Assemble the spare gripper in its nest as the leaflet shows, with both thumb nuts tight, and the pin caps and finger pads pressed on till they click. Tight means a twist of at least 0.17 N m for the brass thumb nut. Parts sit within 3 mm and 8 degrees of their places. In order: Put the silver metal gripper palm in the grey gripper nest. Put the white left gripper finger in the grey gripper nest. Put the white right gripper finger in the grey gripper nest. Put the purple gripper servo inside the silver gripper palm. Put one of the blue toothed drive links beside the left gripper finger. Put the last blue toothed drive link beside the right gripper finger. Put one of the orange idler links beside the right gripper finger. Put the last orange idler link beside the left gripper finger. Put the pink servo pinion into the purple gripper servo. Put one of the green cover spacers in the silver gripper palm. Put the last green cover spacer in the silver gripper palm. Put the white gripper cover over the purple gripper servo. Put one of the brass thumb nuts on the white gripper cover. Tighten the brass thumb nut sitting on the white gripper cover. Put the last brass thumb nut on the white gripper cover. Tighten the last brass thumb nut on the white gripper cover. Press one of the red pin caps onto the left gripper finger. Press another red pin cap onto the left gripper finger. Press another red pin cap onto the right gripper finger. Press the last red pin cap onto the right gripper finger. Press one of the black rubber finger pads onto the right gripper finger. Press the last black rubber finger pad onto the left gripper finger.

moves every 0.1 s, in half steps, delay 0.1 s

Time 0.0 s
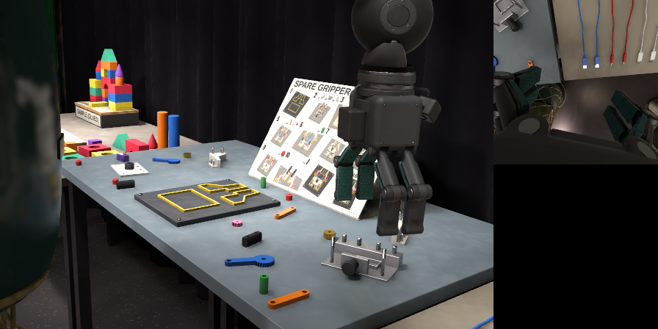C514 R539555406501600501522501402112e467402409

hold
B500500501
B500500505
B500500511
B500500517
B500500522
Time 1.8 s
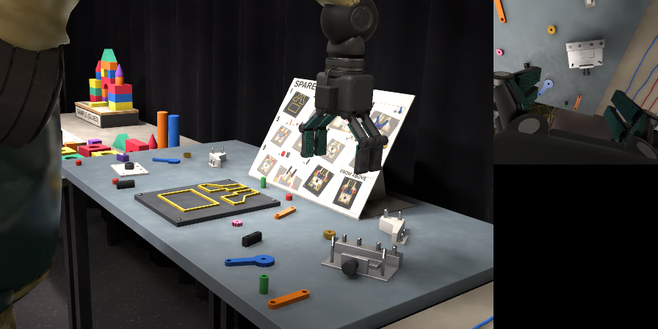C514 R538556473500600501560501420112e470402446

B500500575
B500500578
B500500581
R498498502 B500500582
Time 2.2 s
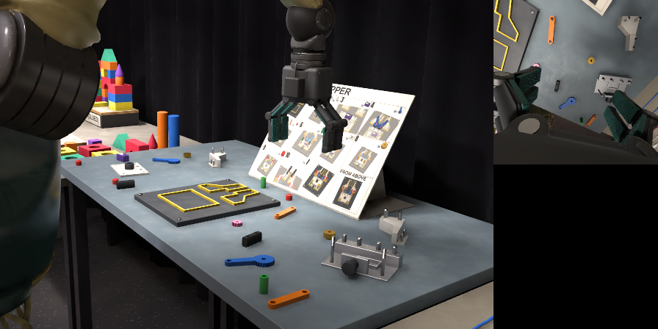C514 R525556508500600501576501435112e466402466

B500500583
B500500584
B500500586
B500500587
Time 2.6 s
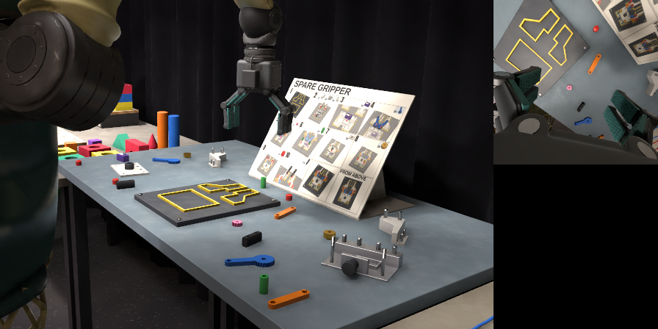C514 R503555541500600501590500457112e455402486

B500500586
B500500586
B500500586
B500500584
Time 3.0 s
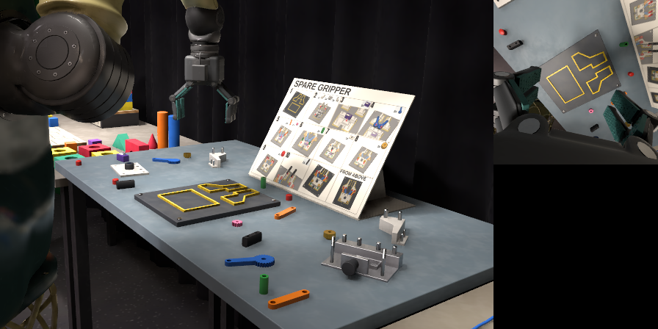C514 R471555569500600501598500482112e440402503

B500500583
B500500582
B500500580
B500500577
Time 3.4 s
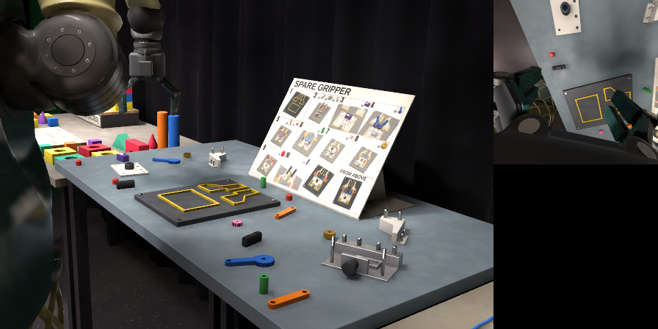C514 R435555587499600500600500507112e421402515

B500500576
B500500573
R500500500 B500500569
B500500566
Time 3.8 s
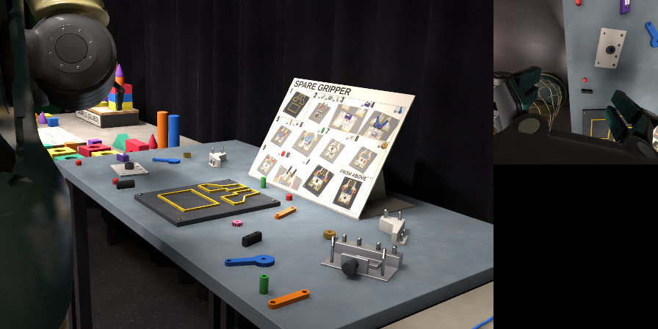C514 R399555595499600500595500530112e402402522

B500500562
B500500559
B500500555
R502500498 B500500550
